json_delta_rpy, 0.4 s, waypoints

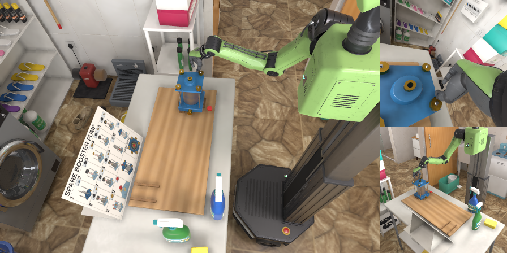R 547 -358 211, 1 0 -100, 77 -64 0, 11, tips 22 31 123, 15 71 125, 7 44 74, -10 40 66. Base. Camera 340 590 1169, 15 -52 -84, -98 -18 -7

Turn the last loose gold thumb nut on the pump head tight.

{"arm": {"position": {"x": -20.4, "y": 4.8, "z": -1.5}, "rotation": {"roll": -0.1, "pitch": 0.1, "yaw": 0.2}, "grip": 0.15, "thumb": {"thumb_x": -11.6, "thumb_y": -4.9, "thumb_z": 0.7}, "index": {"index_x": -0.1, "index_y": -0.6, "index_z": 0.0}, "middle": {"middle_x": 0.0, "middle_y": 0.1, "middle_z": 0.2}, "ring": {"ring_x": 0.0, "ring_y": 0.3, "ring_z": -0.1}}, "base": {"forward": -0.2, "left": 0.0, "turn_left": -0.1}}
